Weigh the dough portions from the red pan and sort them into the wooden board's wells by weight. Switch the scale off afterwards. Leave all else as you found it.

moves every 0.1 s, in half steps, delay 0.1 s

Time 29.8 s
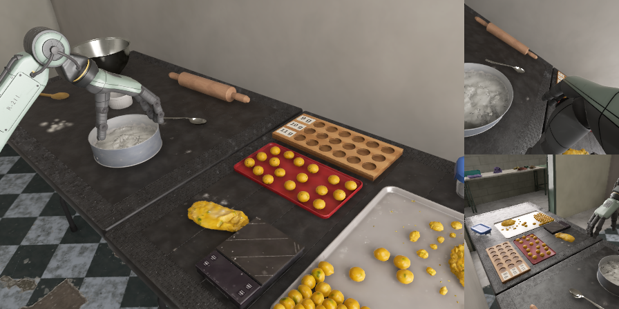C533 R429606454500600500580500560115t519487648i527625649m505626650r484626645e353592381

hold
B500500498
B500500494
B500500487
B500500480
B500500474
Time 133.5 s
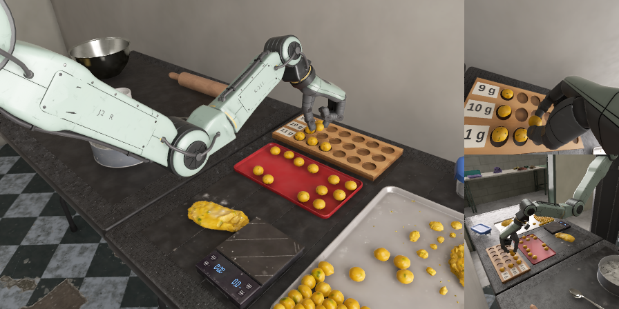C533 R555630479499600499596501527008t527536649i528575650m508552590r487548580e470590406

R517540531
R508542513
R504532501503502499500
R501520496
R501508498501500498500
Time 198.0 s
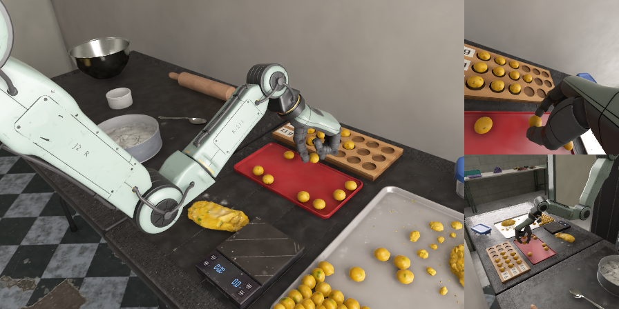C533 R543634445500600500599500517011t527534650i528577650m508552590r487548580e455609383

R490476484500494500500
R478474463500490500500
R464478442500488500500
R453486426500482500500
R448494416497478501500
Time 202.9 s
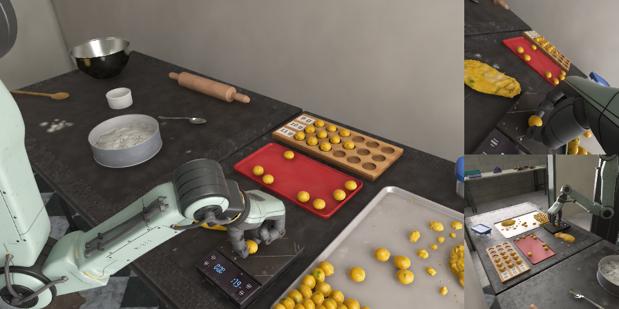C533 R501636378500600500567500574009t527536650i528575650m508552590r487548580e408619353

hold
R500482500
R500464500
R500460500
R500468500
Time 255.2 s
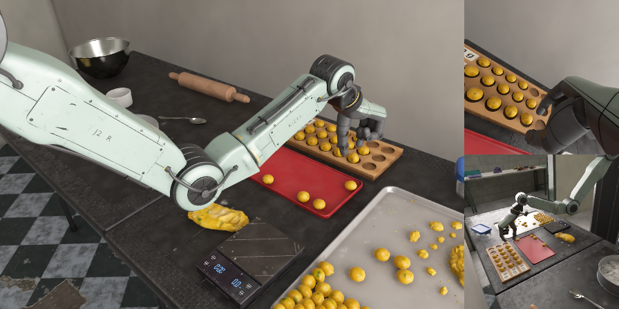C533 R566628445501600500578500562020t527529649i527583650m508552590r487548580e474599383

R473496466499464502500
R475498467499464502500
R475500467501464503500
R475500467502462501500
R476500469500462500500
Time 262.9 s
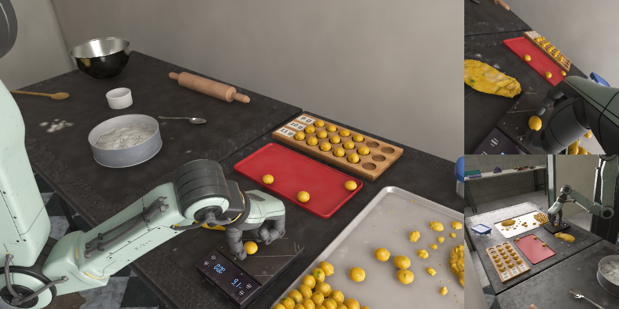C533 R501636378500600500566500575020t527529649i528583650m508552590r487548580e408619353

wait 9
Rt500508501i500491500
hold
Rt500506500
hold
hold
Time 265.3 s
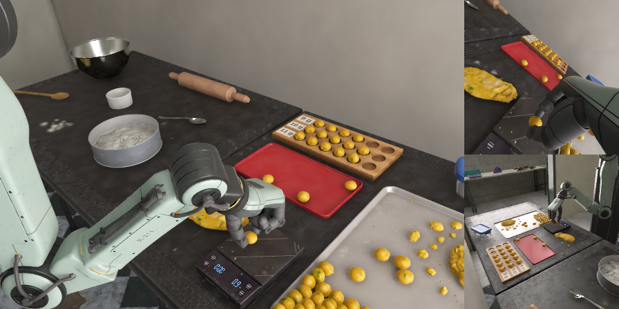C533 R501628378500600500566500575008t527536649i528575650m508552590r487548580e414619353

hold
hold
R513498513500502500500
R527498528500504500500
R544498546500506500500
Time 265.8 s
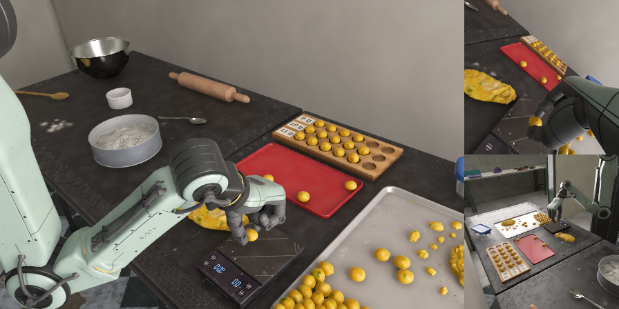C533 R503628379500600500567500574008t527536649i527575650m508552590r487548580e417619353

R560498562500508500500
R569500571500510500500
R576500577501512498500
R577500580503514499500
R577498580503516499500
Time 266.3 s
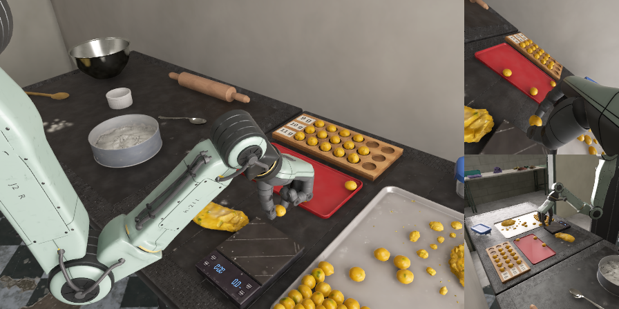C533 R521628398499600499574501568008t527536649i527575650m508552590r487548580e435618357

R577498580501516498500
R577500580501516498500
R577500580501518498500
R577498580501518496500
R577498580501516496500
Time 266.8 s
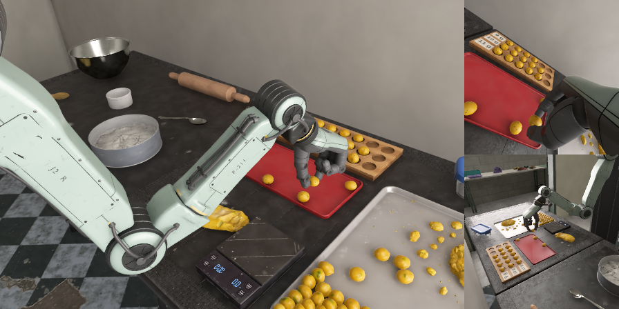C533 R542628420499600499584501555008t527536649i527575650m508552590r487548580e455612370

R577500580503516499500
R578500578503518499500
R578500578501518496500
R576498577501516496500
R574498577501514498500
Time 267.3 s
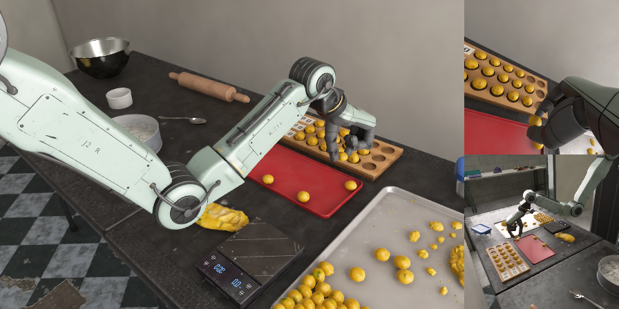C533 R563628442499600500591501541008t527536649i527575650m508552590r487548580e472600385

R568500569501514498500
R562500562501512496500
R556502554501510496500
R548506547501508496500
R541512541501506498500
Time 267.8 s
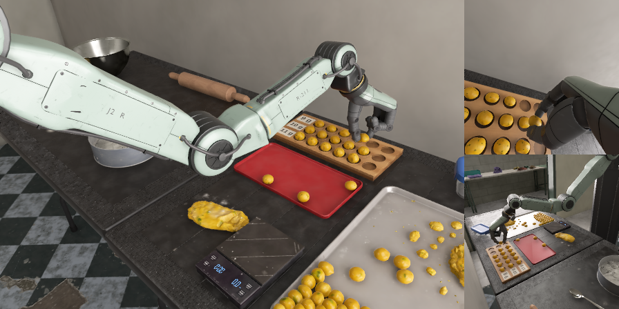C533 R580628460499600499595501531008t527536649i527575650m508552590r487548580e485582399

R539516536501506498500
R531526527
R521538519503504499500
R511538510
R504532501501502498500
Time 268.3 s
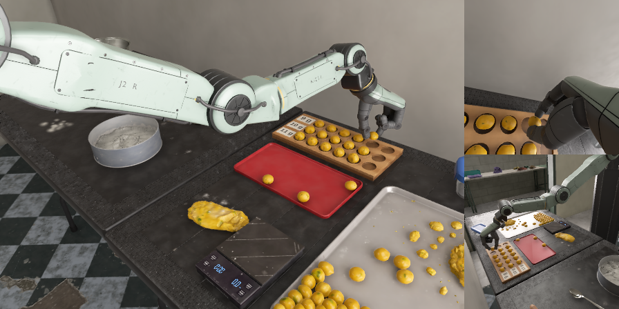C533 R588635468499600500596501526008t527536649i527575650m508552590r487548580e492568405

R501524498
hold
hold
hold
hold
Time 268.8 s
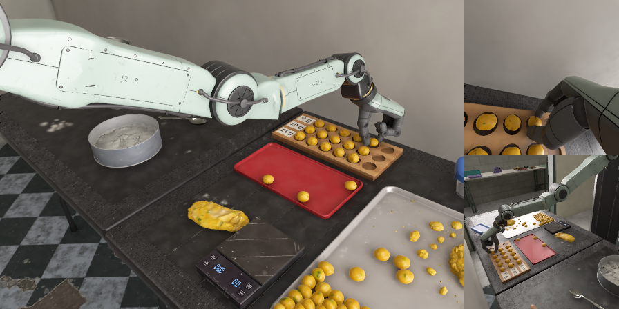C533 R589639468500600500597500526008t527536649i527575650m508552590r487548580e492568406

Rt500493500i500508500
hold
Ri500508500
Ri500503500
hold
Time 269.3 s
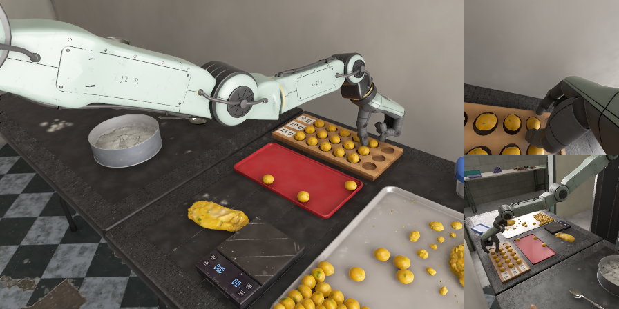C533 R589639468500600500597500526019t527529649i528584650m508552590r487548580e492568406

hold
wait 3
R500482500
R499466497
R487464489500506500500
R475468479500510500500
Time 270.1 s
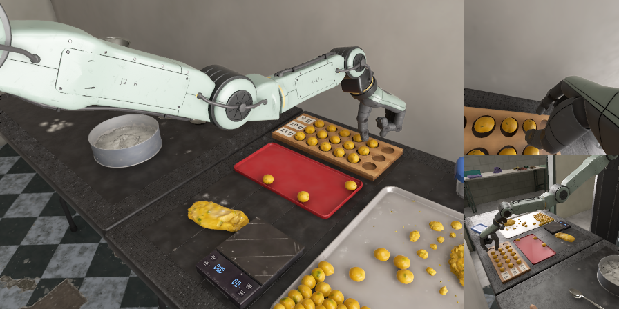C533 R588633467500600500597500524020t527529649i528584650m508552590r487548580e490572404

R470468475500512500500
R463476467499516502500
R451488457499518502500
R443496450497522501500
R435498443497528501500
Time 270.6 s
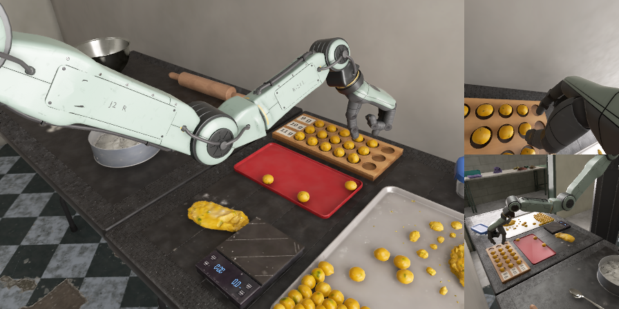C533 R576628457500600500600500508020t527529649i528584650m508552590r487548580e479588398

R424500435499532502500
R420502430499536502500
R420502430497538501500
R420502430497538501500
R418502429497536501500
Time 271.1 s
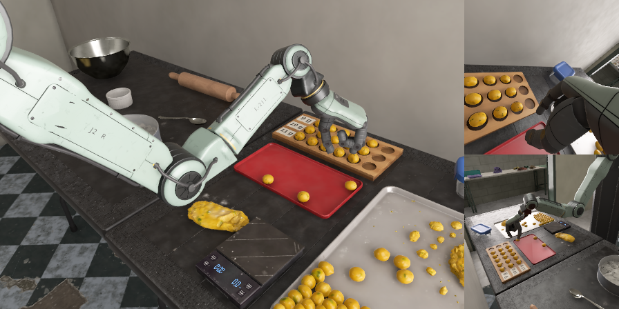C533 R554627438501600501597499475020t527529649i528584650m508552590r487548580e463603389

R418504429497536503500
R420508430499534504500
R430516437499528504500
R441526449497522501500
R463532467497516501500
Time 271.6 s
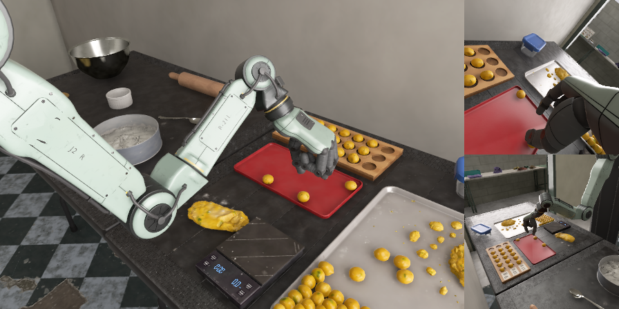C533 R534630421501600501586500449020t527529649i528584650m508552590r487548580e449612380

R482532484497510501500
R494522494
hold
R500502500499500502500
hold
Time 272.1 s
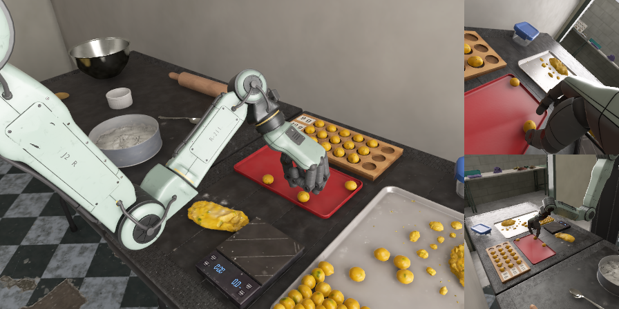C533 R532635419500600500584500446020t527529649i528584650m508552590r487548580e447613378

hold
R498512499500506500500
R497526497500514500500
R497532497
R498528499500504500500
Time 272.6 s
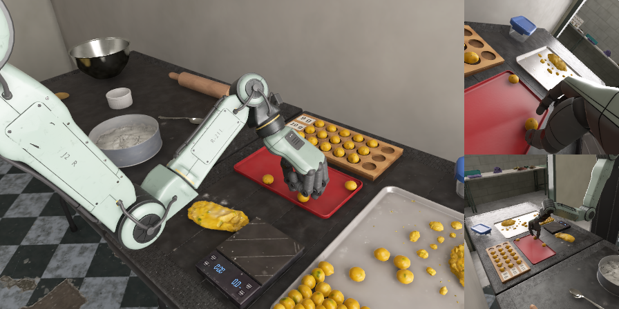C533 R531640418500600500580500440020t527529649i528584650m508552590r487548580e446613377

R500518500
hold
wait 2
Rt500506500i500493500
hold
hold
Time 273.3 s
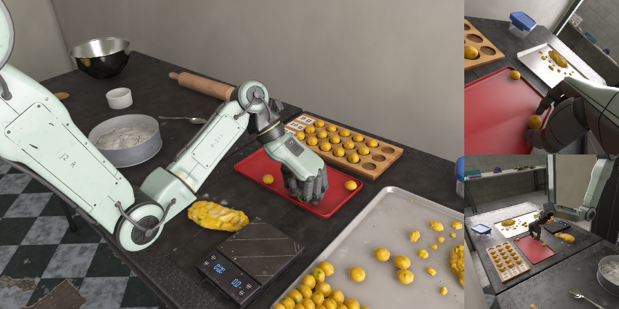C533 R531642418500600500580500440015t528532649i528580650m508552590r487548580e446613377

hold
hold
hold
hold
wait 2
R500482500
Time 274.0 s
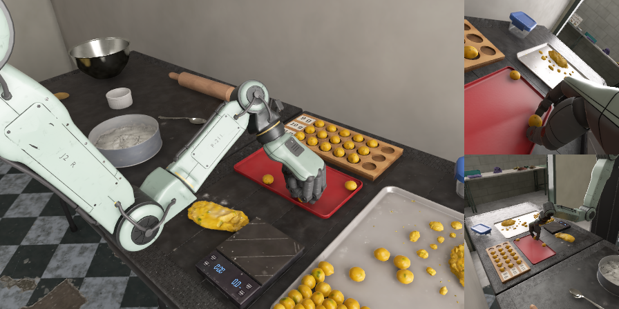C533 R531642418500600500580500440011t527535649i528577650m508552590r487548580e446613377

R500464500
R500460500
R500466500
R500480500
hold
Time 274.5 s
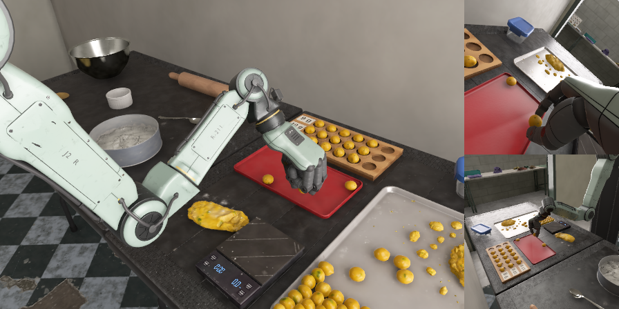C533 R531634418500600500580500440011t527535649i528577650m508552590r487548580e448612379

hold
R496488494500492500500
R490474486500482500500
R480474472500474500500
R472480463500468500500
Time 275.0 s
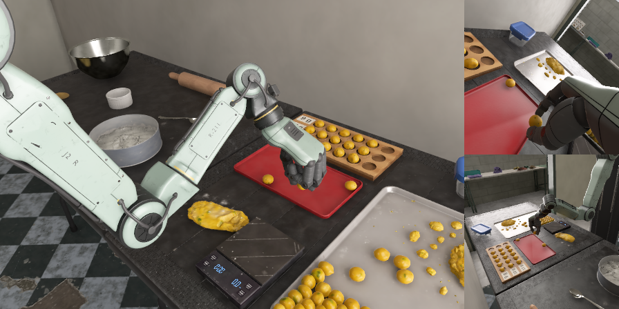C533 R530630416500600500585500448011t527535649i528577650m508552590r487548580e445614375

R471488461500464500500
R473494462500464500500
R474498464500464500500
R473500466500464500500
R474500464500464500500
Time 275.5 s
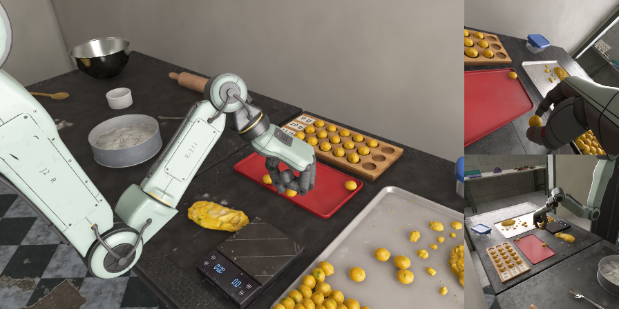C533 R522628406500600500598500480011t527535649i528577650m508552590r487548580e433618362

R475500467500464500500
R477500467500466500500
R477500467500466500500
R476500469500464500500
R476500469500464500500
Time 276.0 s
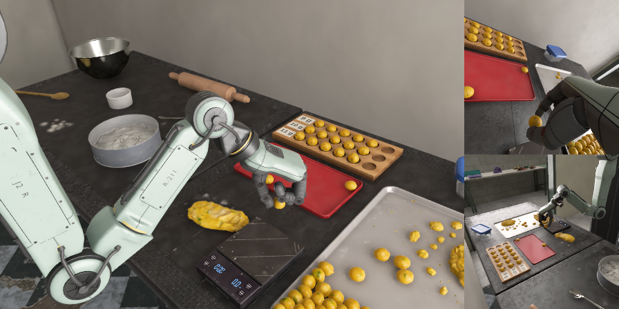C533 R515628396500600500599500514011t527535649i528577650m508552590r487548580e422619354

R475500467500464500500
R475502467499464502500
R476502465499466502500
R474504464500466500500
R472508463500464500500
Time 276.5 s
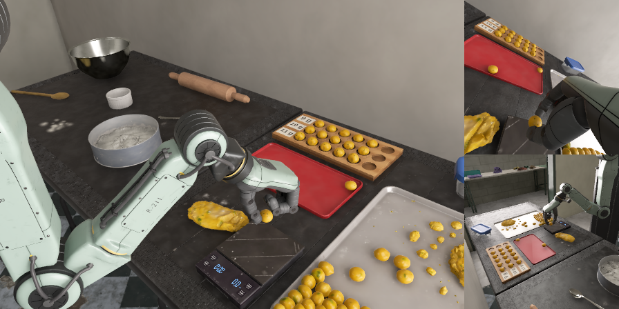C533 R508628387500600500588500547011t527535649i528577650m508552590r487548580e414619352

R472514463499464502500
R475522467500466500500
R480530470500470500500
R487532481499480502500
R494528492499488502500
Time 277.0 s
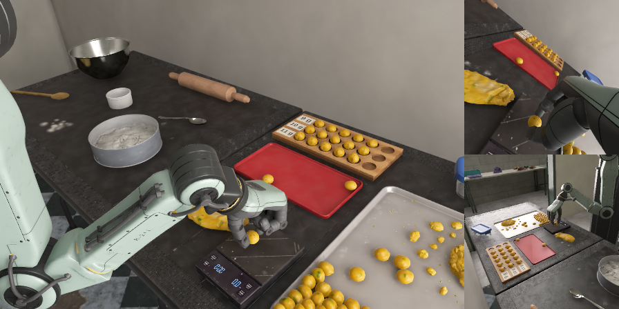C533 R502634378501600501569499572011t527535649i528577650m508552590r487548580e409619353

R498516499
hold
R500500500
hold
Rt500494500i500507500
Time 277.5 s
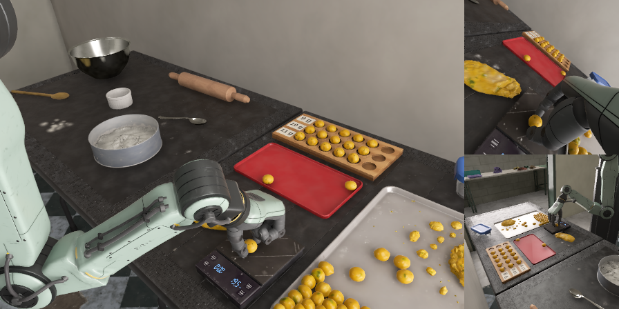C533 R501636378500600500567500574011t527535649i528577650m508552590r487548580e408619353

hold
hold
hold
hold
hold
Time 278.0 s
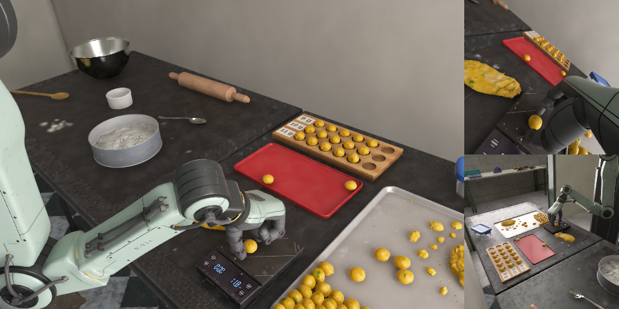C533 R501636378500600500567500574020t527529649i528584650m508552590r487548580e408619353

hold
hold
hold
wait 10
Rt500508500i500491500
hold
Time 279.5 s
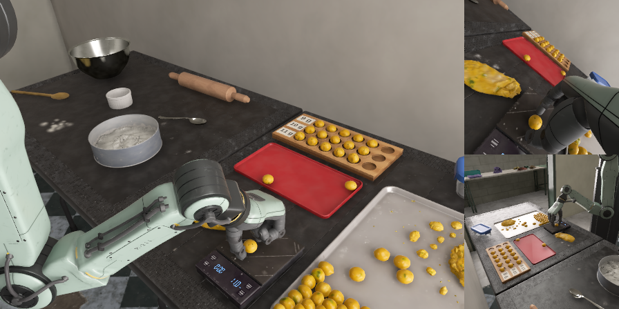C533 R501636378500600500567500574020t527529649i528584650m508552590r487548580e408619353

hold
hold
hold
hold
hold
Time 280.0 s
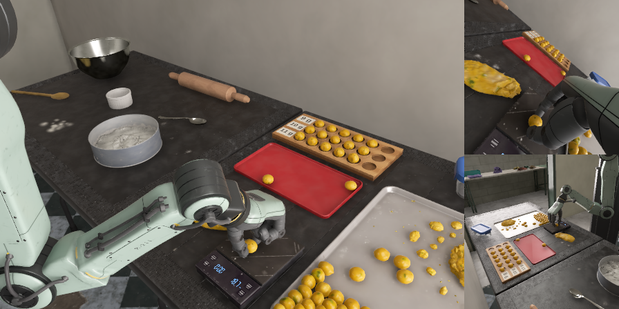C533 R501636378500600500567500574009t527536650i528576651m508552590r487548580e408619353

hold
hold
R500482500
R500464500
R500460500
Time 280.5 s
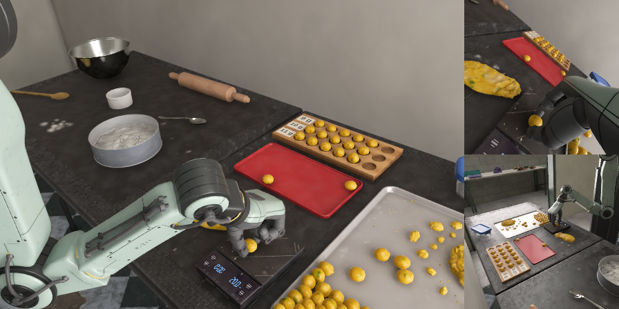C533 R501634378500600500567500574009t527536650i528575651m508552590r487548580e411619353

R500468500
R500480500
hold
hold
hold
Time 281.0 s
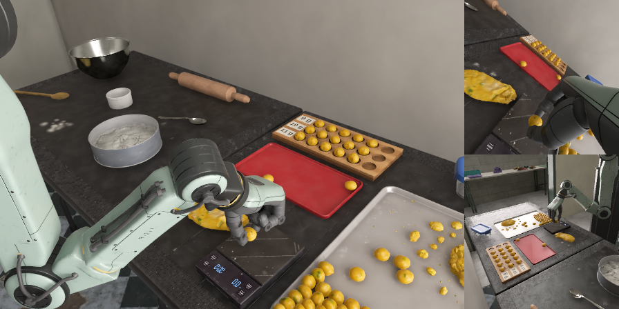C533 R501628378500600500567500574009t527536650i528575651m508552590r487548580e414619353

R513500511
R527498521
R543498535
R558498548
R569500558
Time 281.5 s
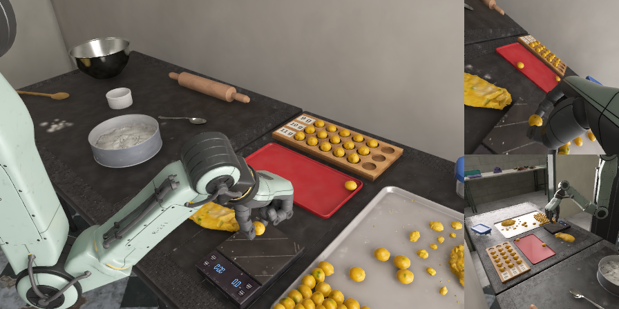C533 R508628384500600500567500574009t527536650i528575650m508552590r487548580e424619353

R576500565
R577498567501502498500
R578498565
R579500566501502498500
R579500566
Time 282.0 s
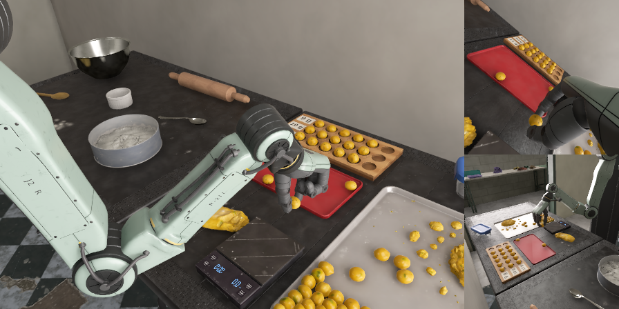C533 R529628401499600499568501574009t527536650i528575650m508552590r487548580e445616359

R579498566503502499500
R579498566
R579500566501502496500
R579500568
R577500567501502498500
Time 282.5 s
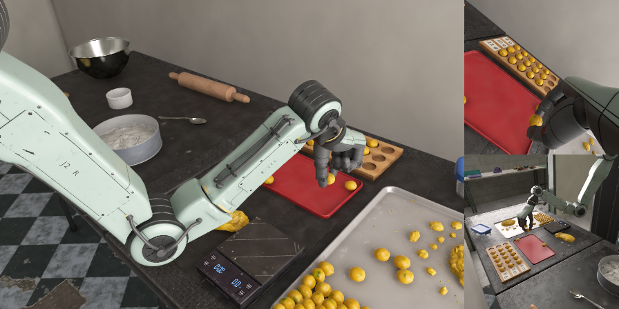C533 R551628420499600499569501573009t527536650i528575650m508552590r487548580e464608370

R579500566
R580500564501502498500
R576504563
R568512556503502497500
R556522548
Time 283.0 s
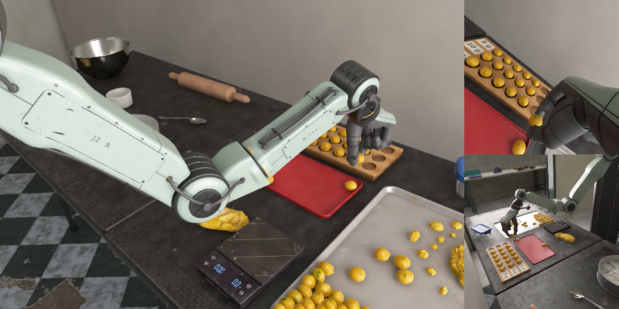C533 R572629438499600499569502572008t527536650i528575650m508552590r487548580e482594381

R538534531501502496500
R522540516
R509538505
R502528501
R499516497
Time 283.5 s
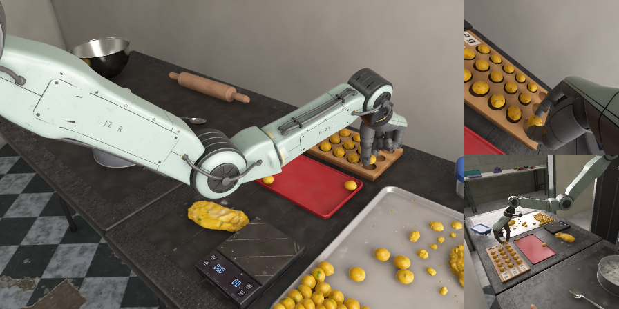C533 R580638444500600500570501571008t527536650i528575650m508552590r487548580e485591383

hold
hold
hold
Rt500493500i500508500
R500500500
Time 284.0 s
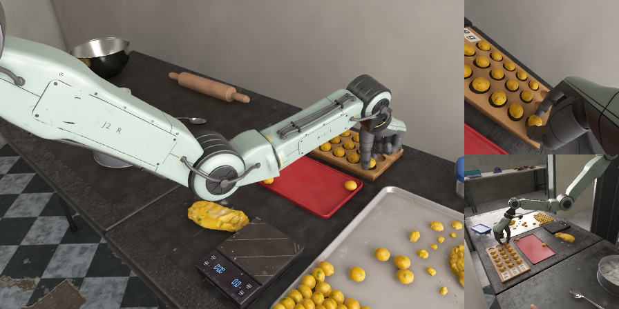C533 R580639444500600500570500571010t527535650i528577650m508552590r487548580e485591383

hold
hold
R500500500
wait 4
R500486500
R497472497500498500500
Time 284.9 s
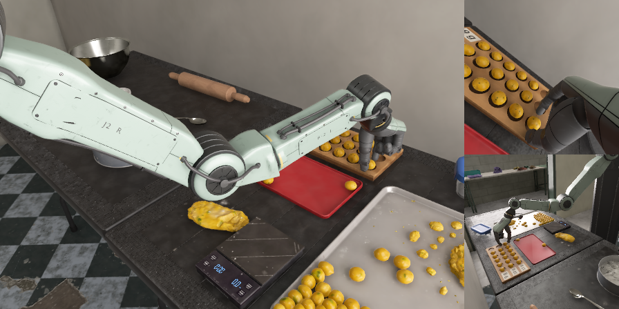C533 R580639444500600500570500571019t527529650i528583651m508552590r487548580e485591383

R484468484500492500500
R467472466499482502500
R455482452499474502500
R450494448500470500500
R452506448499472502500
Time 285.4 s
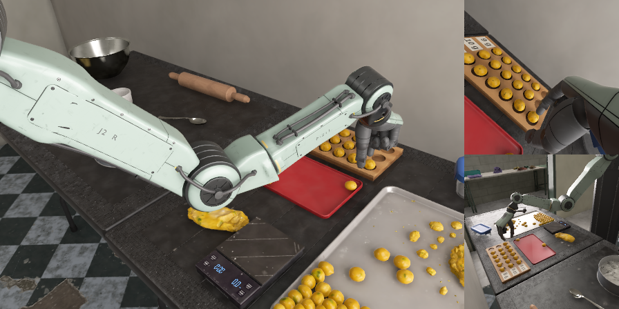C533 R572632436501600500559500581019t527529650i528583651m508552590r487548580e480597376

R457510457499476502500
R472516470499484502500
R484518484499492502500
R492512493
hold
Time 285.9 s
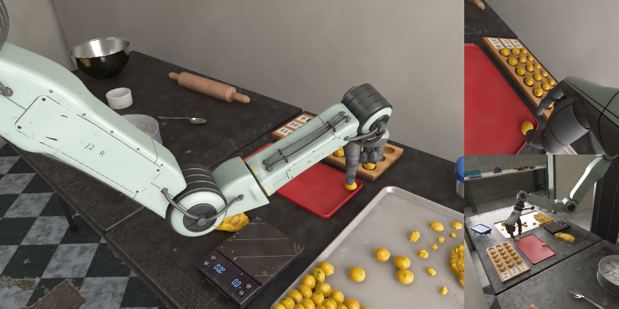C533 R564635428500600500545500589019t527529650i528583651m508552590r487548580e476601372

R500500500
hold
R500502500
R500516500
R499530502
R497532501
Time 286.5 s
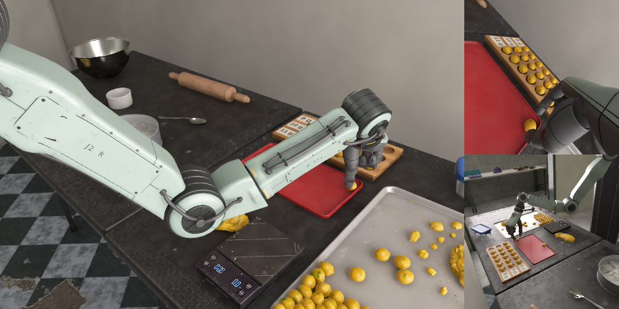C533 R564639428500600500545500589019t527529650i528583651m508552590r487548580e476601372

R500526500
R500516500
hold
Rt500499499i499502499
Ri499504499
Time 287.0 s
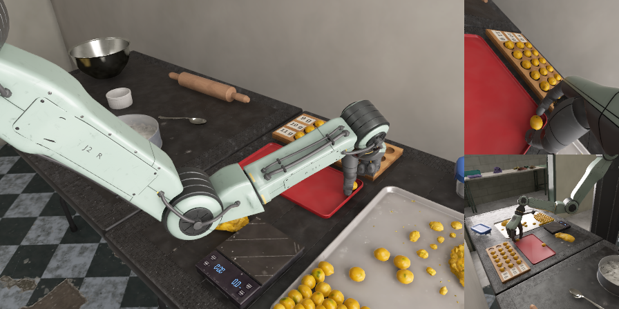C533 R564642428500600500545500589019t527529649i527583650m508552590r487548580e475602371

Rt500507500i500501499
Ri501492501
hold
hold
Rt499502500
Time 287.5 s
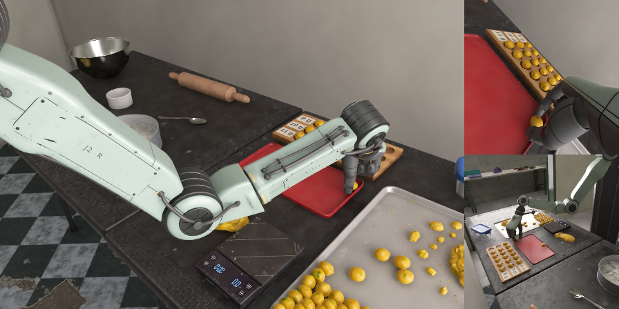C533 R564642428500600500545500589010t528536649i528577651m508552590r487548580e475602371

Ri500497500
Rt500501500
hold
hold
Ri500497500
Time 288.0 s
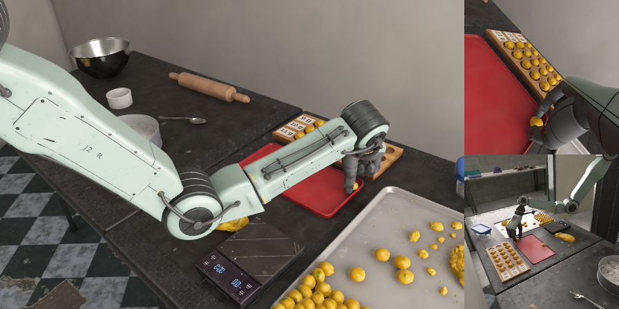C533 R564642428500600500545500589008t527536650i528575651m508552590r487548580e475602371

hold
hold
hold
R500482500
R500466500
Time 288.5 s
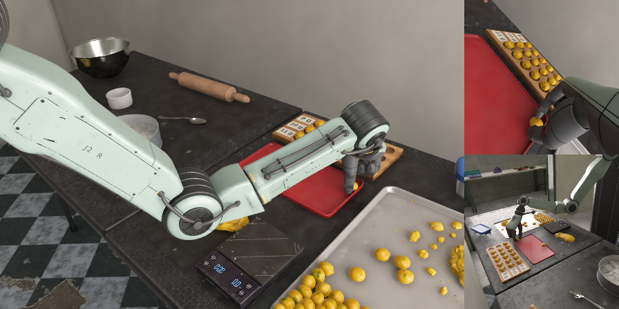C533 R564641428500600500545500589008t527536650i528573651m508552590r487548580e475602371

R500460500
R498466499
R500480500
hold
hold
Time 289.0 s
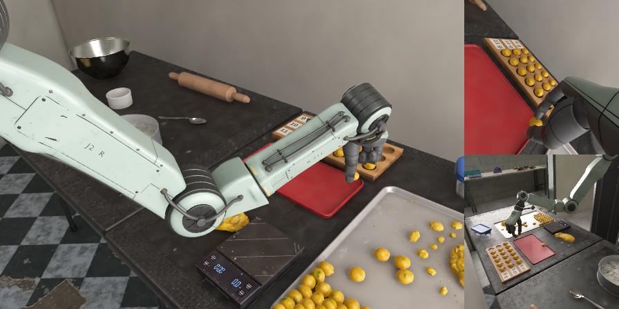C533 R564634428500600500545500589007t527536650i528573651m508552590r487548580e476601372

hold
R495486496
R485474489
R465472472500504500500
R447478457500506500500
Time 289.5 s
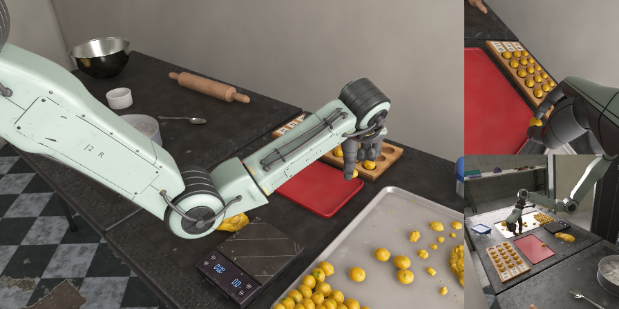C533 R560629425501600500546500589007t527536650i528573651m508552590r487548580e474603370

R431488446499506502500
R424494437499508502500
R420500436499510502500
R418502435499510502500
R418502435499510502500
